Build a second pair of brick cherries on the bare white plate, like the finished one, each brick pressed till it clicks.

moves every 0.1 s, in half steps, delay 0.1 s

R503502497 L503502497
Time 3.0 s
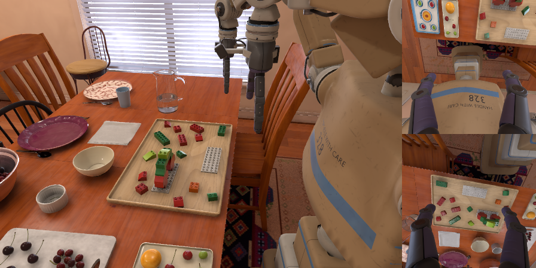C533 R519588475500600500495500400126t500426646i500574647e573517482 L525566381500600500505500600126t500575646i500426647e564509328

R503498497 L503498497
R503486497e501480491 L503488497e503486501
R504472498e504462489 L503474497e502470499
R504462498e503450488 L505462496e503460501
R503452497e502446484 L504454498e503458503
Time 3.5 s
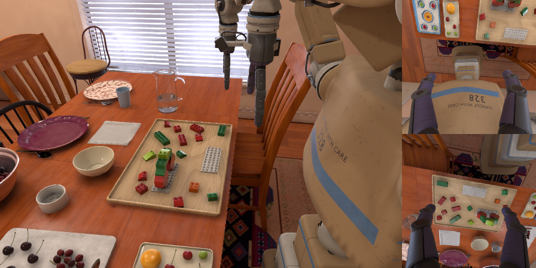C533 R519584475500600500495500400126t500426646i500574647e574514481 L525562381500600500505500600126t500575646i500426647e565506328

R501448497e502446484 L504450498e503458503
R501456497e502450488 L503456497e502460504
R504458498e501452491 L501458497e500460504
R503458497e501452493 L501460497e500460504
R501460497e499454494 L503462497e499460503
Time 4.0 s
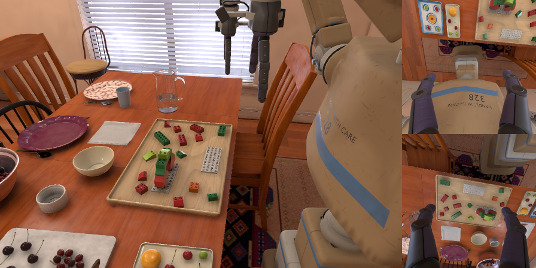C533 R519571475500600500495500400126t500426646i500574647e575500479 L525549381500600500505500600126t500575646i500426647e566494327

R501460497e499454494 L503460497e501458502
R503460497e499454494 L503460497e499460503
R503460497e499454494 L503462497e499460503
R503460497e499454494 L503462497e499460503
R503460497e499454494 L503462497e499460503
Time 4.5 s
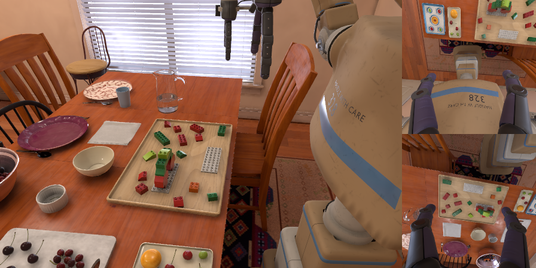C533 R518560475500600500495500400126t500426646i500574647e575488478 L525538381500600500505500600126t500575646i500426647e566483327

R503464497e500456496 L503464497e499460503
R503474497e498460501 L503474497e496460502
R502486499e498476501 L503488497e496476502
hold
hold
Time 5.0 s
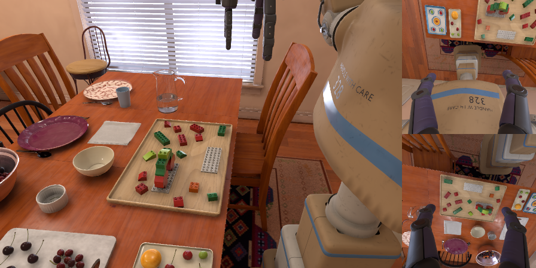C533 R518553475500600500495500400126t500426646i500574647e575478478 L525531381500600500505500600126t500575646i500426647e566472327

hold
hold
L503500497
hold
R504502500499502503500
R506504508497504503500
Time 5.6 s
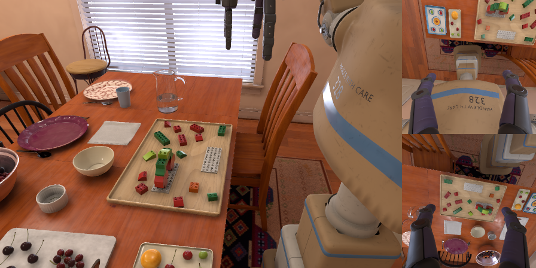C533 R518552475500600500495500400126t500426646i500574647e575478478 L525531381500600500505500600126t500575646i500426647e566473327

R507506517493506505500
R508508523492508508500
R511512526489510509500
R512518528487512510500
R511526530485512511500
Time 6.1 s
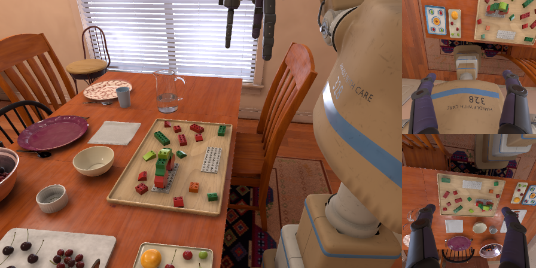C533 R520555481493599492488491401126t500426646i500574647e581482485 L525531381500600500505500600126t500575646i500426647e566473327

R513534529481512512500
R510542524478512514500
R507552517475512513500
R504562505474510511500
R498568490472508512500
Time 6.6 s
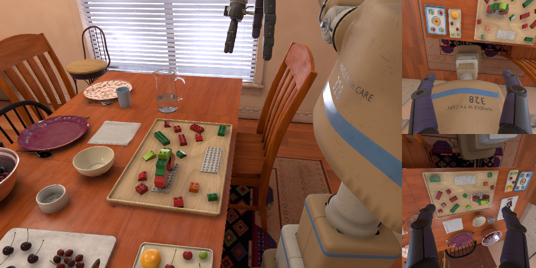C533 R521566487480594473480469407126t500426646i500574647e591497500 L525531381500600500505500600126t500575646i500426647e566472326

R489574474471506513500
R482578458468500512500e497620538
R475580441466494512500e486624528
R467584423466486512500e471628514
R462586407469478513500e451620502
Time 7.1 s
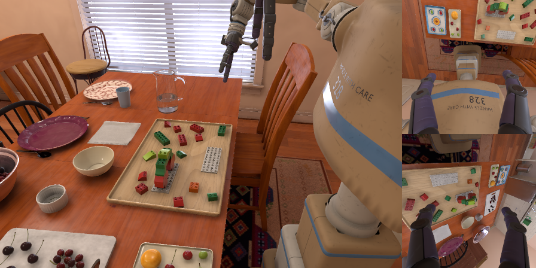C533 R516586477471579446485441421126t500426646i500574647e592527511 L525531381500600500505500600126t500575646i500426647e566472326

R464584400473470514500e434606489
R463574394482462514500e419582478
R469566392488458514500e409560470
R473558392496454515500e403540461
R477552390501450517500e398520455
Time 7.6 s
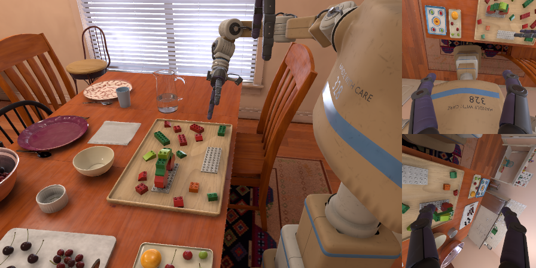C533 R506606449485564425517427434126t500426646i500574647e574553507 L525530381500600500505500600126t500575646i500426647e566473326

R482546397508448518500e395502449
R484540413515446520500e399488441
R486536432522446521500e405474436
R484530452527448523500e416460436
R477522473530450524500e421448434
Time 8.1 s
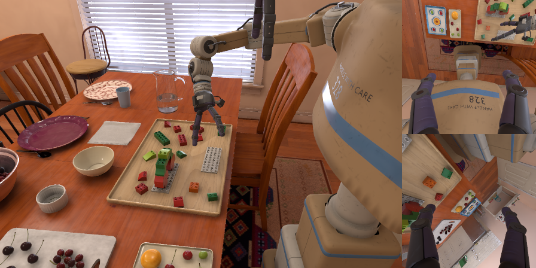C533 R501617426510572431560441447126t500426646i500574647e547554492 L525530381500600500505500600126t500575646i500426647e566472326

R473514492534454524500e433440435
R465506511537456525500e442432436
R460498524536460524500e457434436
R458488533535464522500e465438439
R454478539537468521500e470436441
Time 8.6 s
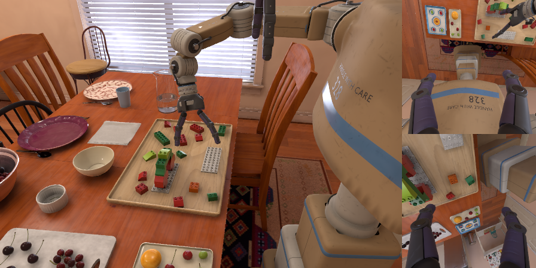C533 R491619428515592463589472465126t500426646i500574647e530539476 L525531381500600500505500600126t500575646i500426647e566473327

R455472541535472520500e480440448
R456466541532476519500e487448454
R464466537529482516500e492454460
R471470530523486512500
R475474524517488510500
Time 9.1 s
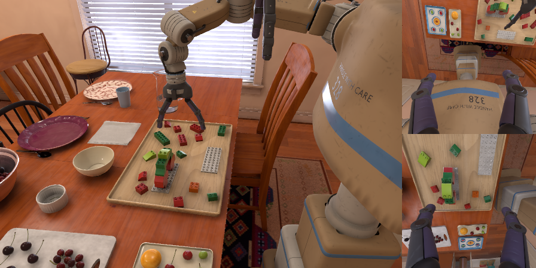C533 R479611440504600493598495482126t500426646i500574647e525525463 L525530381500600500505500600126t500575646i500426647e566473327

R485482515511492506500
R496490506506498504500
hold
hold
hold
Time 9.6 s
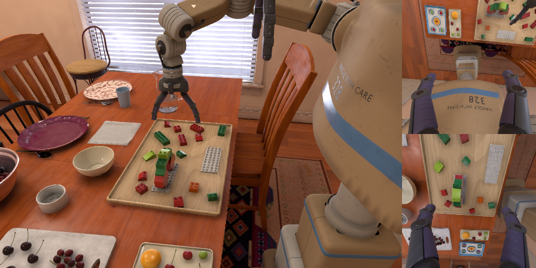C533 R476608444500600500599500486126t500426646i500574647e525521460 L525531381500600500505500600126t500575646i500426647e566472327

R503502497
hold
B502499507
B507496520
B512492536
B516489551
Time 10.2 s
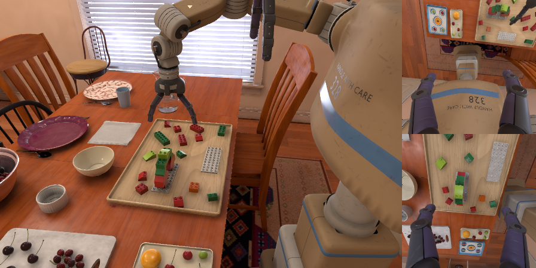C533 R471607440500600500599500490126t500426646i500574647e521521459 L523530379500600500501500600126t500575646i500426647e566472327

B520487561
B522486568
B522486569
B521487564
B519488556
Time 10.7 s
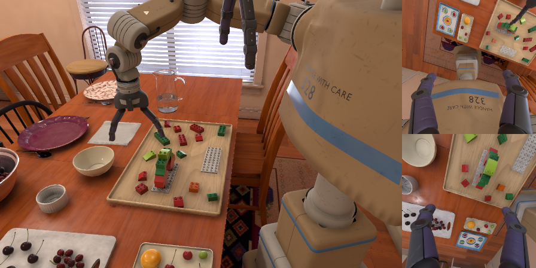C533 R446608416500600500599500513126t500426646i500574647e492521447 L511531369500600500477500597126t500575646i500426647e565472328

B514491542
B508495526
B503498512
hold
hold
